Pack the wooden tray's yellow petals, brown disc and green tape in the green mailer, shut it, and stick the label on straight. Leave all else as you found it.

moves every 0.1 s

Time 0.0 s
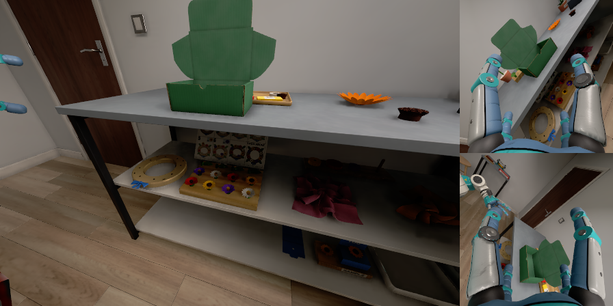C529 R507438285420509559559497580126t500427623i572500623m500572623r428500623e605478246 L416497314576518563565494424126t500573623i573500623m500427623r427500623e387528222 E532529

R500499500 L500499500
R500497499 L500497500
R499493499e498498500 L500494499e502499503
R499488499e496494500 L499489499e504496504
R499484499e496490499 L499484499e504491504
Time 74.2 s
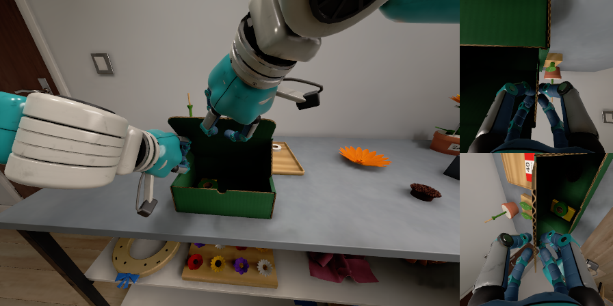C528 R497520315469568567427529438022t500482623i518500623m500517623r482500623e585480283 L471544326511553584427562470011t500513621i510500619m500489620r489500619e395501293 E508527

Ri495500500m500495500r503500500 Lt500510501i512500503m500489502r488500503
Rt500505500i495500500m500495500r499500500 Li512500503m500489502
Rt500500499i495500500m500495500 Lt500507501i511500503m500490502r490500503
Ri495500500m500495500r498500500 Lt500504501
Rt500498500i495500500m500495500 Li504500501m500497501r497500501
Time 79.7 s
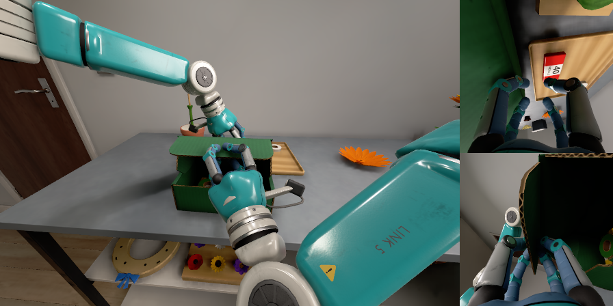C528 R497533313472471592432573502004t500488621i506500622m500506622r488500621e569506278 L504552356542590512444516581036t500525623i524500623m500475623r476500623e427484306 E508527

R501508508503501492500t500504498i489500494m500489494r507498497
R501512512505503488500i490500494m500490494r505498497 Li508500501
R501515514506504485500t500502499i493500496m500493496r504499498
R500512510t500501500i497500499m500497499r501500500
R499508505499501497500t500499500i500500499m500500499r499500500 Li508500501
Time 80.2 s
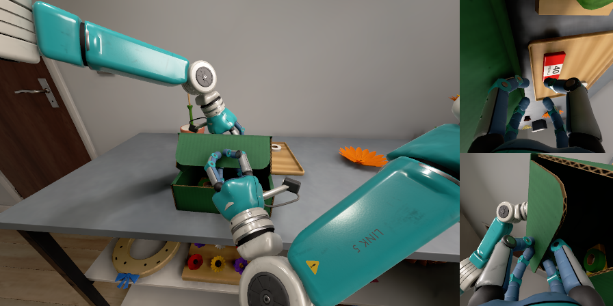C528 R497539318470469590446584511006t500488621i508500623m500507623r487500621e567507277 L504552356542590512444516581036t500525623i524500623m500475623r476500623e427484306 E508527

R497506502495500502500t500498500i501500499m500501499r498500500
R495505500493498505500t500497500i502500499m500502499r497500500 Li509500502
R495505500493498506500t500498499i503500499m500503499r496500500
R496504500493498507500t500498499i509500500m500509499r495500501
R496503500493498506500t500496499i512500500m500514499r493500501
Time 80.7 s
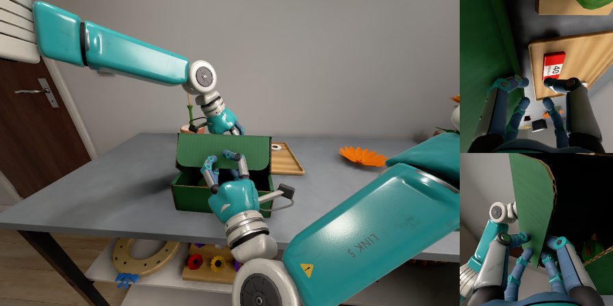C528 R495541317471475592439579502020t500478623i512500622m500512623r483500622e567510276 L504552356542590512444516581036t500525623i525500623m500475623r476500623e427484306 E508527

R496503499492499505500t500497499i510500501m500515499r495500501
R497503499491499504500t500495499i509500501m500512500r494500501
R497503499491499504500t500495499i508500501m500508501r493500501
R498503500490499502500t500495499i507500500m500504501
R499503500489500501500t500495500i507500500m500504501r493500500e503495503
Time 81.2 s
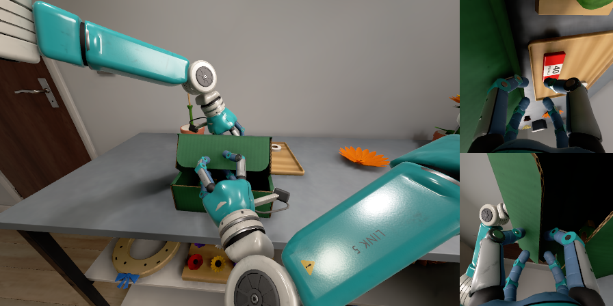C528 R493543317470487595433574489046t500468622i525500623m500528623r474500623e569510276 L504552356542590512444516581036t500525623i525500623m500475623r476500623e427484306 E508527

R499502500489500501500
R499501500488500501500t500495500i506500500m500505500r494500500
R499500500486501501500m500504500
R499500499483501501500t500496500i505500500m500505500r495500500
R499499499480500502500 L500500497
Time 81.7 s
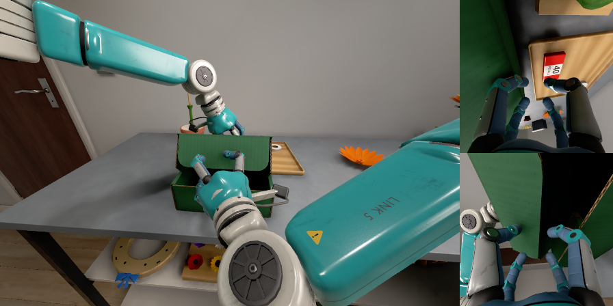C528 R492544316471506595432569475058t500461622i532500623m500532623r468500623e571507278 L504552356542590512444516581036t500525623i525500624m500475623r476500623e427484306 E508527

R500498499479500502500 L499498495i507500501
R500496499477500502500t500501501e511483506 L499493490e492490501
R499494499475500502500 L499487485
R499494499476500502500t500502501 L498483481
R499495499478499502500t500502500 L498481477500500500500
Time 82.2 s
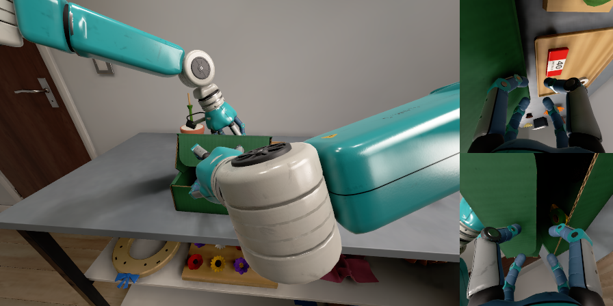C528 R492543315470547583429548448061t500461623i535500623m500535623r465500623e577499280 L503547351542590512444515581036t500525623i526500624m500475623r476500623e422478306 E508527

R500499499480499501500 L497482475501500500500
R500504498482500501500 L497485474
R499512498484500502500t500499501 L497493475501499499500
R499517496487500502500 L498502477503499499500i506500500
R500518491491500501500 L499509481503500500500e495497499
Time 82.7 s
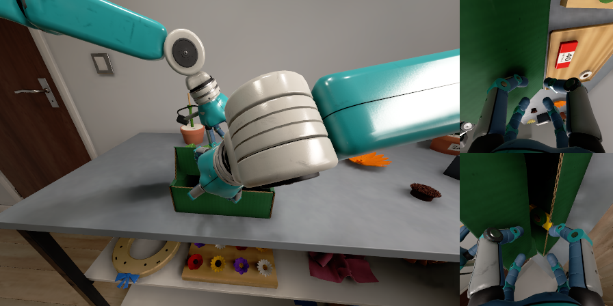C528 R491548312468569565428527436056t500466623i535500623m500535623r465500623e579497281 L502541340543589516444513582036t500525623i526500623m500475623r476500623e415471305 E508527

R503514486494499500500t500496501 L499512484503500500500e496499499
R514503479t500495501 L499515487503500499500i506500501e499505500
R526492475t500494501 L499518489503500499500
R535486480t500494501 L499517492503500500500i507500502
R537485487t500500501 L499513496i507500503
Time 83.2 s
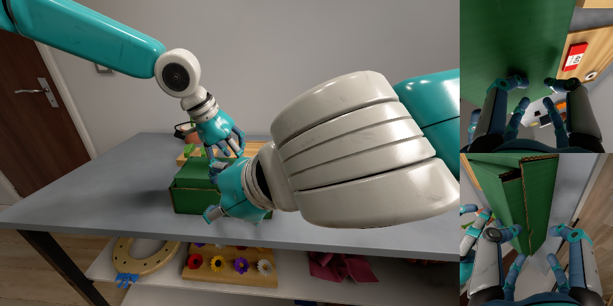C528 R501549302467572561429524434061t500461624i535500623m500535623r465500623e589497278 L502548334543588521444508583036t500525623i524500622m500475623r476500623e414473305 E508527

R529488493t500504500 L499510497501500500500
R518492496t500504499 L499506498
R508496498 Li507500503
L500502499i508500503
L500502499
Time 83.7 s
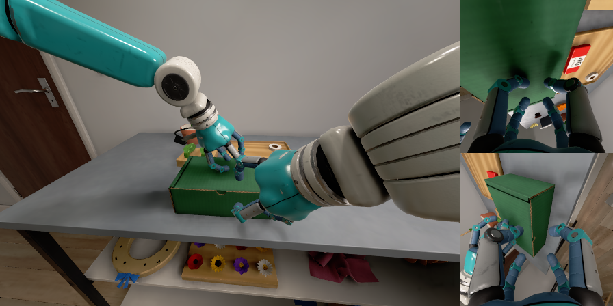C528 R510546300467572561429524434057t500465623i535500623m500535623r465500623e598494276 L501551334543588522444507583036t500525623i524500623m500475623r476500623e414474305 E508527

Li509500503
hold
R500497500 L499500499
R500492500 L499495499
R501485501499500500500t500501500i498500500m500498500r502500500 L498488498501499500500
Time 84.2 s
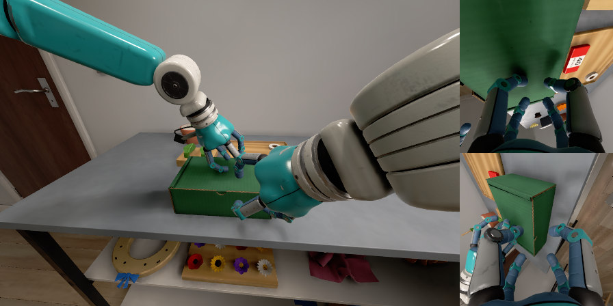C528 R510545300467572561429524434057t500465623i535500623m500535623r465500623e598493276 L501550334543588521444507583036t500525623i527500624m500475623r476500623e414474305 E508527

R505475507497501498500t500505499i493500498m500493498r507500498e503474505 L493477498501499501500
R511468514495501495500t500501500i499500500m500499500r501500500e506462505 L485469498501499504500t500501500i498500499m500498500r498500500
R517468523492501493500t500504499i495500499m500495499r505500499e509457502 L474468497502499507500i495500498
R521469530489501491500t500502501i499500501m500499501r501500501 L466469496503499509500t500502500r498500500
R522468533488501491500t500502500i496500500m500496500r504500500 L463470495502499510500
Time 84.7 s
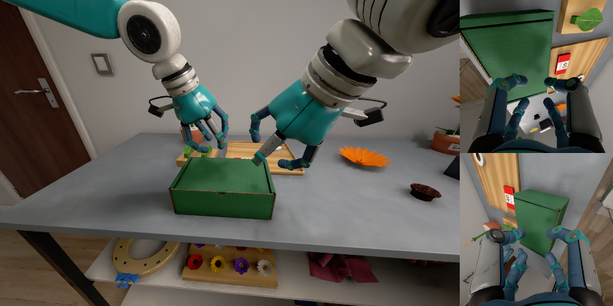C528 R519528312478584550430522432048t500469623i530500623m500530623r470500623e602474277 L488535333532591526442497582039t500526623i528500624m500474623r474500623e406462303 E508527

R522469532488501491500t500499501i501500501m500501501r499500501 L462469495502498510500t500502500i499500499m500499500r498500500
R520472528489501492500t500501500i498500500m500498500r502500500 L463469495503498510500m500499500
R517476523490501493500t500505498i493500498m500494498r507500498 L464470495503498510500i501500499m500498500
R512484515493500495500t500501500i500500501m500500501r500500501 L467474496502498509500i501500500e486478486
R507490509496500497500t500503499i496500499m500496499r504500499 L473478497501499508500m500499500
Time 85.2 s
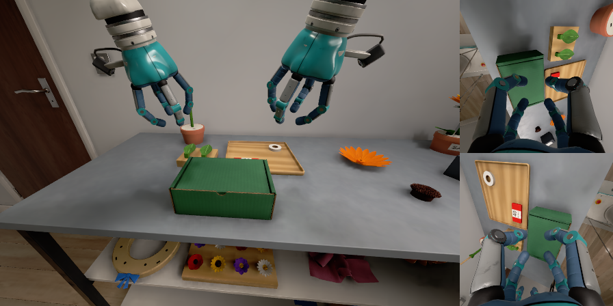C528 R529517324489593535432518429043t500471622i527500623m500527623r473500623e601461277 L468519331515594531441484579043t500528623i528500623m500472623r472500623e395448295 E508527

R503495503t500498501i502500501m500501501r499500501 L482484498501500506500
R500498500t500500501i502500500m500501500r499500500 L489490498
Rm500502501 L495495499500499501500
L499498499
hold
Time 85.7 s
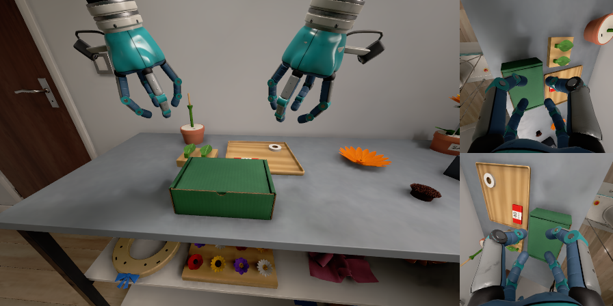C528 R529516325490594534432518429044t500471623i528500623m500528623r472500623e600460277 L464516331511594531441481578043t500528623i528500623m500472623r472500623e392445292 E508527

hold
B499500498
B493500490
B482500476
R501497496 L501497496 B472500461
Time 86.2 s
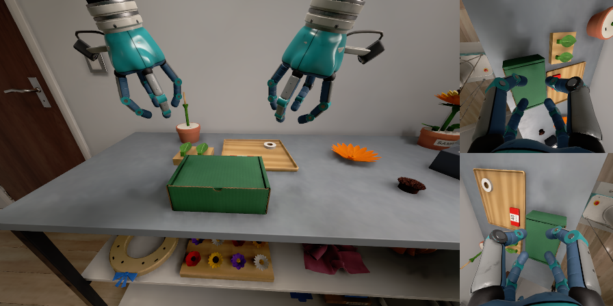C528 R529517325490594534432518429044t500471623i529500623m500528623r472500623e600460279 L464517330511595531441481579043t500528623i528500623m500472623r472500623e391445291 E508527

L501496496501501500500 B463500448
B456499436
B450499425
R500499499 L500499499 B448498416
R501498499 L501499499 B448498410
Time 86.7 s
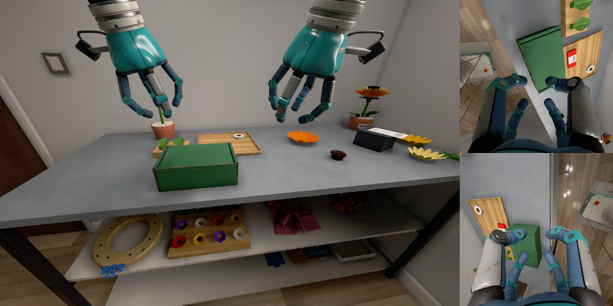C528 R529516325490593534432518429044t500471623i529500623m500529623r472500623e600460283 L465516331511594531442481579043t500528623i528500623m500472623r472500623e391445293 E508527

B450497407
R500499500 B456495412
B463494419
B473492431
L499500501 B483491444
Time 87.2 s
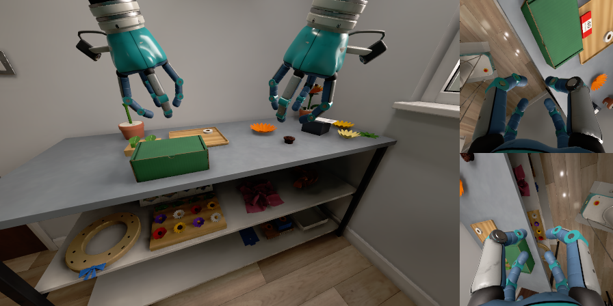C527 R530516325489593534432518429044t500471623i529500623m500529623r472500623e600460280 L465516331511594532442480579043t500528623i528500623m500472623r472500623e392445293 E508527

B494490457
R500500502 B504490469
B513489478
L499500501 B522488483
B530488486
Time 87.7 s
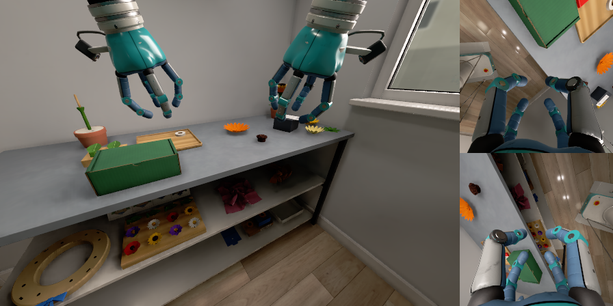C527 R529516325489593534432518429044t500471623i529500623m500529623r472500623e600460277 L464516331511594532442480579043t500528623i528500623m500472623r472500623e391445290 E508527

R498500501 L499500501500499500500 B537488481
R499499501 L500499501 B545487472
B551486464
R502500501 L502499501 B557485456
B561484451
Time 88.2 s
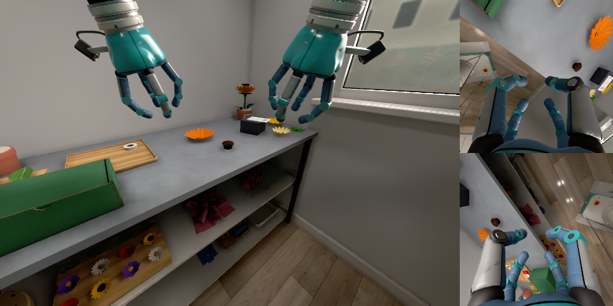C528 R529516325490593534432518429044t500471623i529500623m500529623r472500623e601460277 L464516331511594532441480578043t500528623i528500623m500472623r472500623e393445293 E508527

B565482448
B568481446
B569480443
L501499500 B570478442
R501499500 B570476443
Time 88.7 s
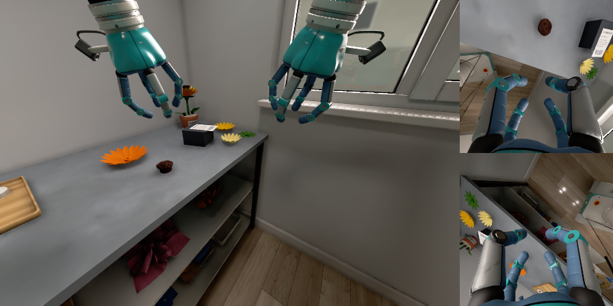C528 R529516325490593534432518429044t500471623i529500623m500529623r472500623e601460277 L465516331511594532441480578043t500528623i528500623m500472623r472500623e393445293 E508527

B567475445
B565473449
B561471455
B557470459
B550469465
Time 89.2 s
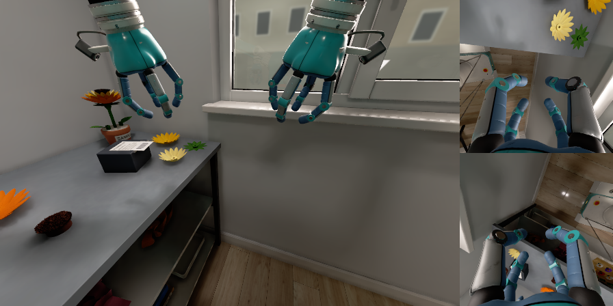C528 R529516325490594534432518429044t500471623i529500623m500529623r472500623e599460276 L465516331511594532441481578043t500528623i528500623m500472623r472500623e391445287 E508527

B544467472
B537466480
B530464488
L499498498 B520463498
B512462507
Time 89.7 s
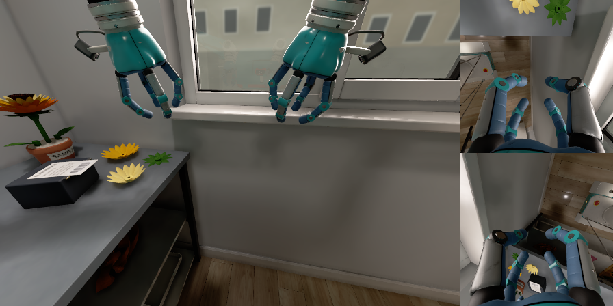C528 R529517325489594534432518429044t500471623i529500623m500529623r472500623e600460276 L464516330511594531441481578043t500528623i528500623m500472623r472500623e392445290 E508527

B504461516
hold
R497498498
hold
hold
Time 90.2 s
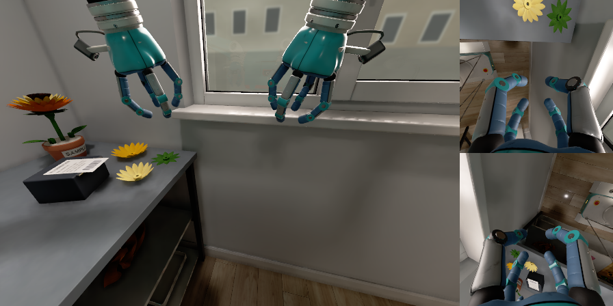C528 R529516325490593534432518429044t500471623i529500623m500529623r472500623e600460277 L464516330511594532441480578043t500528623i528500623m500472623r472500623e392445291 E508527

hold
R499498498
hold
hold
hold
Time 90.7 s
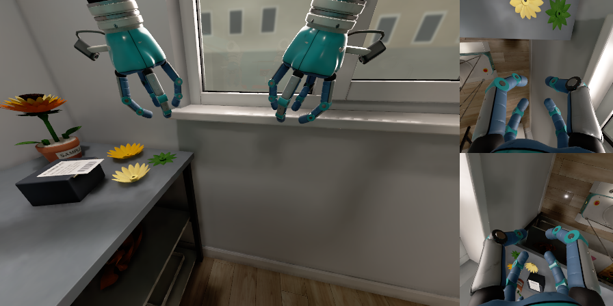C528 R529516325489593534432518429044t500471623i529500623m500529623r472500623e601460277 L464516331511594532441480578043t500528623i528500623m500472623r472500623e392445292 E508527

L496503501499499503500 B500500500
L491508502497497507500
L485517506494494514500
R501498498 L480525509492491520500
L475531510491489524500
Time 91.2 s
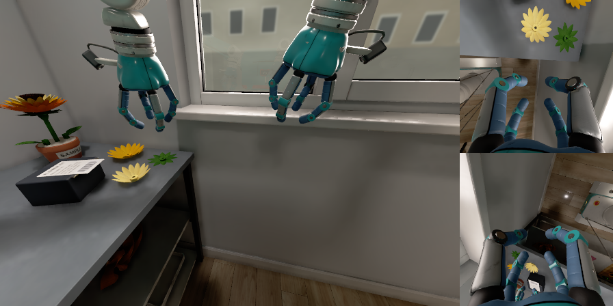C528 R530516325490593534432518429044t500471623i529500623m500529623r472500623e601460277 L456526334484596522439473574043t500528623i528500623m500472623r472500623e400447297 E508527

R500499499 L470535511491489527500
L465534512492489529500
L463532511493489529500
R499498499 L461530509493489529500e535530512
L461528509494490529500e536536510
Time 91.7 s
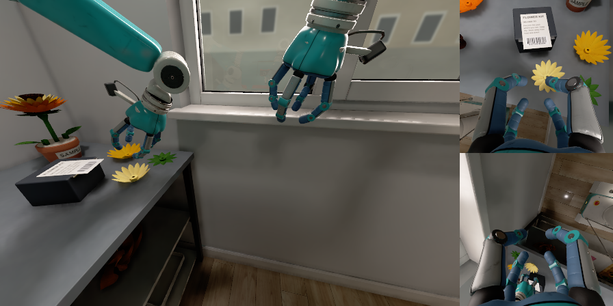C528 R529516325490593534432518429044t500471623i529500623m500529623r472500623e601460277 L435544339434575499444451567043t500528623i528500623m500472623r472500623e419461305 E508527

Re500500500 L463526509495492528500e532540506
L467523506496494525500
L476514503498496518500
L485507500499498510500
L493502499500499505500
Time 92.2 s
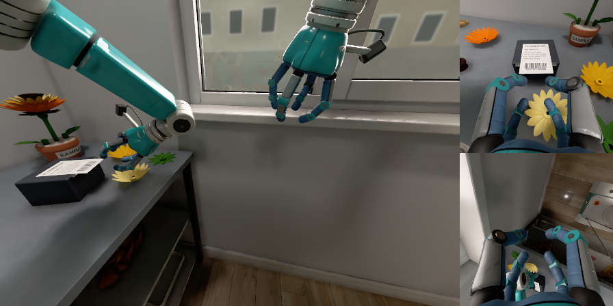C528 R529516325490593534432518429044t500471623i529500623m500529623r472500623e601460277 L421552342413547489458438566043t500528623i528500623m500472623r472500623e431478307 E508527

L498500499
hold
hold
L495500498
L489502498i499500500m500501500
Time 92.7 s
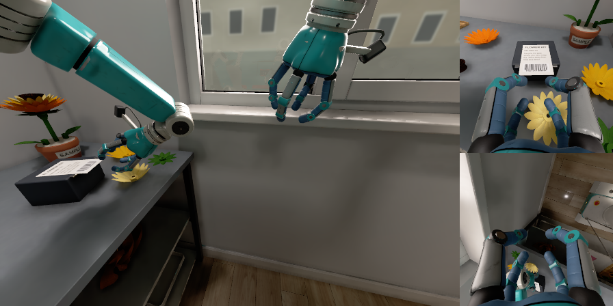C528 R529516325489593534432518429044t500471623i529500623m500529623r472500623e601460277 L419553341412547489458437566043t500528623i528500623m500472623r472500623e430479306 E508527

L480505497500499500500t500496499i494500498m500506498r506500499
L475507496t500497500i497500500m500503500r503500500
L474507496i497500499m500504499r503500499
L477505496t500495499i492500498m500508498r507500498
L482503496t500496501i496500501m500504501r503500501
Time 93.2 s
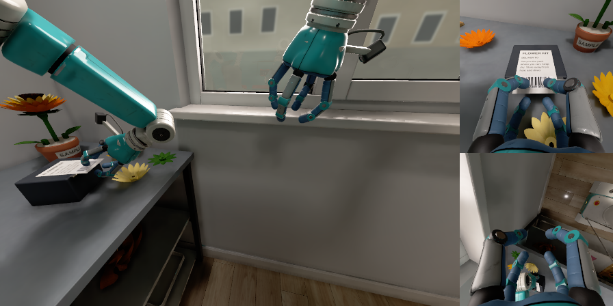C528 R529516325490593534432518429044t500471623i529500623m500529623r472500623e601460277 L407556340412547488458438566031t500523622i521500622m500479622r478500622e422480306 E508527

L487501497
L494500498t500497501i498500502m500502502r502500502
L498499499t500495500i496500500m500504500r504500500
Lt500494500i494500500m500506500r505500500
Lt500495500i494500500m500506500r506500500
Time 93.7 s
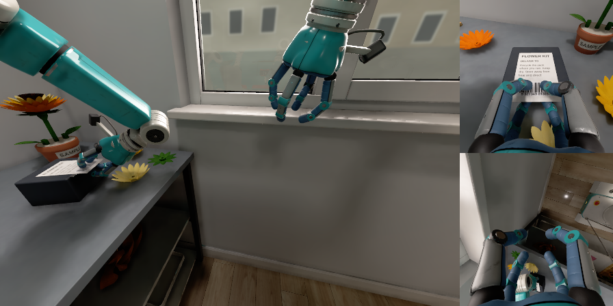C528 R529516325490593534432518429044t500471623i529500623m500529623r472500623e601460277 L404557340412547488458438566020t500516623i517500623m500483623r482500623e420480306 E508527

Lt500495500i495500500m500505500r505500500
Lt500495500i494500500m500506500r506500500
Lt500495500i494500500m500506500r506500500
Lt500494500i499500500m500506500r506500500
Lt500500499m500506499r506500499
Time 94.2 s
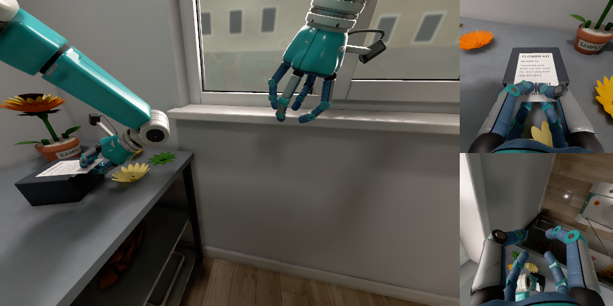C528 R529516325490593534432518429044t500471623i529500623m500529623r472500623e601460277 L404557340412546488458437566006t500510624i513500625m500491624r490500624e420480306 E508527

Lt500501499i500500498m500507499r506500499
Lr506500500
Lt500499500i498500499m500502499
Lt500495498i492500497m500507496r506500496
Lt500491496i486500494m500513492r512500492
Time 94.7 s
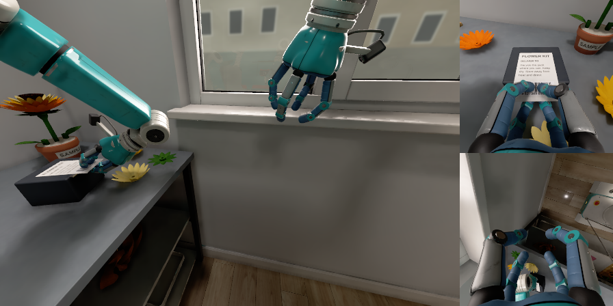C528 R529516325490593534432518429044t500471623i529500623m500529623r472500623e601460277 L404557340412546488458437566005t500511623i513500623m500493624r493500624e420480306 E508527

Lt500490494i484500492m500515490r513500490
Lt500490494i483500491m500516489r515500490
Lm500516490
L504497500r514500491e503496500
L508492500e505493501
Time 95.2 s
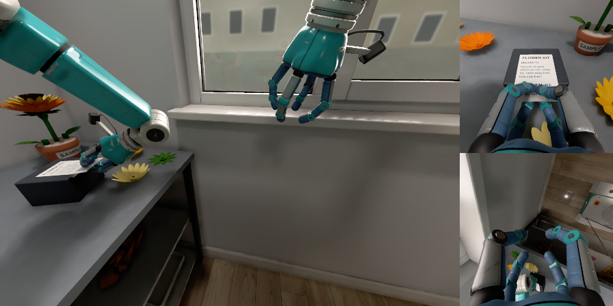C528 R529516325490593534432518429044t500471623i529500623m500529623r472500623e601460277 L404556339412546488458437566000t500508621i510500623m500494623r493500623e420479306 E508527

L514486501e506489501
L520481502
L517477502t500495498i492500495m500513492r512500493
L514474502t500497498i494500496m500511493r510500494
L514468501i494500497
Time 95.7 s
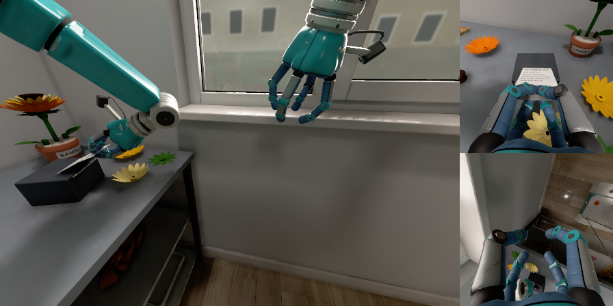C528 R529516325490593534432518429044t500471623i529500623m500529623r472500623e601460277 L413545341412547488458438566000t500507621i508500622m500494623r493500623e423473307 E508527

L515463501
L509458501r510500494
L503455500e495468496
L501456499e495469495
L501463498e495476495
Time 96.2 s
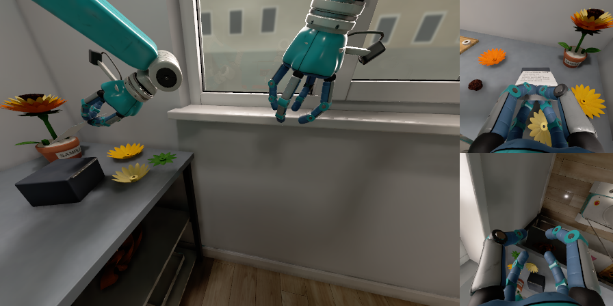C528 R529516325490593534432518429044t500471623i529500623m500529623r472500623e601460277 L417523341413547488458438566000t500507621i508500622m500494623r493500623e422457305 E508527

L500473499e497483496
L499483499
L499491499
hold
hold
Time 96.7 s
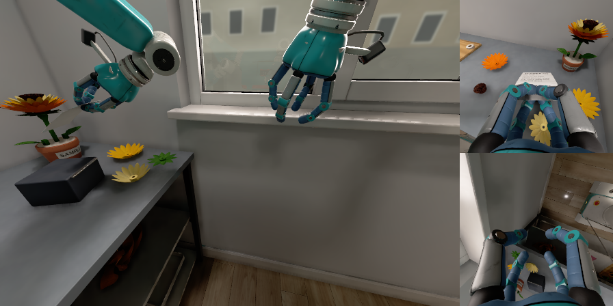C528 R529516325490593534432518429044t500471623i529500623m500529623r472500623e601460277 L417516341413547488457438566000t500507621i508500622m500494623r493500623e421452304 E508527

hold
B498500502
Li494501497m500511494 B491500508
Li494501497 B482500516
Li494502497 B472500523
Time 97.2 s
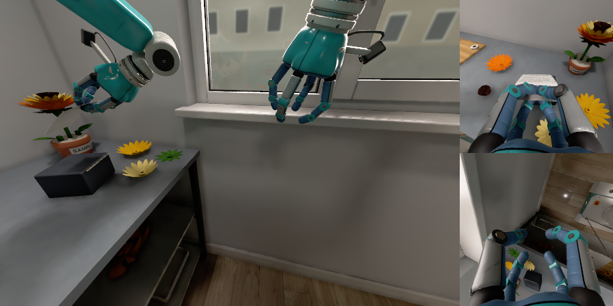C528 R529516325490594534432518429044t500471623i529500623m500529623r472500623e601460277 L417517341412547488457438566000t500507621i508500622m500494623r493500623e421452305 E508527

R499497496 Li494502497 B463501531
R499498498 L499498498i494502497 B455501540
Li494502497 B449501551
L498499497i494502497 B443502558
R499498499 Li494502497 B438502566
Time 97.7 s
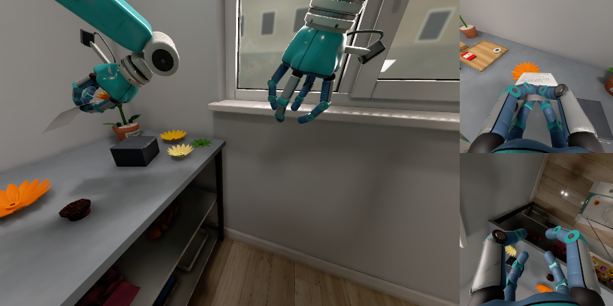C528 R529516325490594534432518429044t500471623i529500623m500529623r472500623e602460278 L416517341413547488457438566000t500507621i508500622m500494623r493500623e422452308 E508527

L500498498i494502497 B435502576
Li494502497 B433502583
Li494502497 B433502586
Li494502497 B435503587
Lt499496498i494502497 B439504584
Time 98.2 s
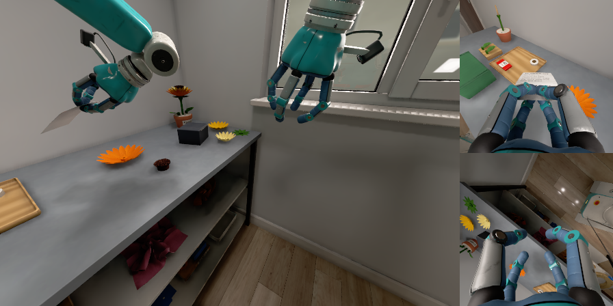C528 R529516325490593534432518429044t500471623i529500623m500529623r472500623e602460279 L416517341413547488458438566000t500507621i508500622m500494623r493500623e423452309 E508527

R500500501 Lt499496498i494502497 B442504582
Lt499496498i494503497 B448505577
Lt499496498i494503497 B456507570
Lt499496498i494503497 B463507565
R501500501 Lt499496498i494503497 B471508557
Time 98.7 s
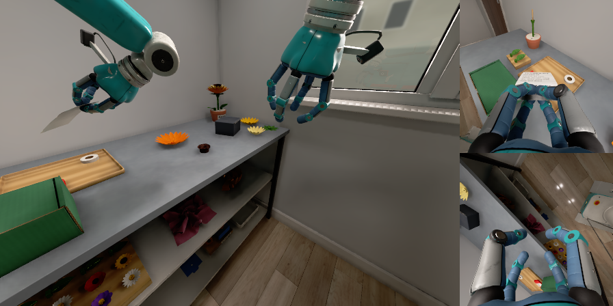C528 R529516325490593534432518429044t500471623i529500623m500529623r472500623e601460278 L416517341413547488458438566000t500507621i508500622m500494623r493500623e422452307 E508527

Lt499496498i494503497 B480509549
Lt499496498i494503497 B491510539
L500500502t499495498i494503497 B498510530
R500500502 Lt499495498i494503497 B502511521
L502498500t499495498i494503497 B504512520
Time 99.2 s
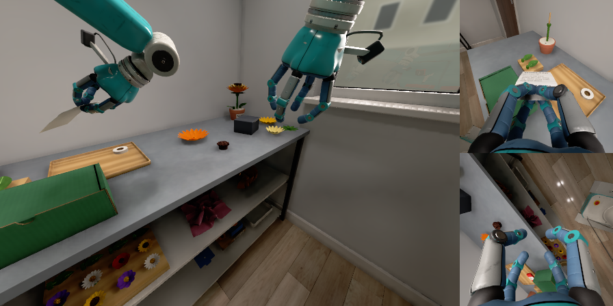C528 R529516325490594534432518429044t500471623i529500623m500529623r472500623e601460275 L416517341412547488458438566000t500507621i508500622m500494623r493500623e421452304 E508527

Lt499496497i494503497 B505513521
Lt499495497i495503497 B506514525
Lt499495497i495503497 B507515533
L499500500t499495498i495503497 B509517537
Li495503497 B510518543
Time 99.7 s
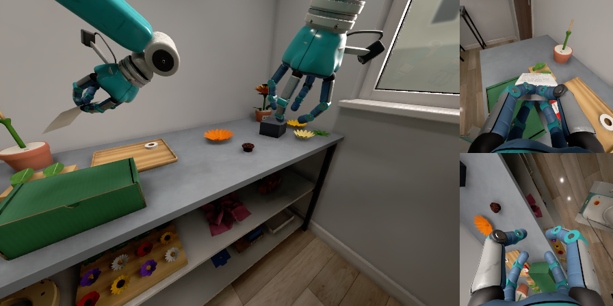C528 R529516325489593534432518429044t500471623i529500623m500529623r472500623e602460274 L416517341412547488458438566000t500507621i508500622m500494623r493500623e422452306 E508527

Lt499495497i495503497 B511520545
Lt499495497i495503497 B511523544
R500499500 Lt499495497i495503498 B512525548
Lt499495497i495503497 B512527551
L499499500t499495497i495503497 B513530554
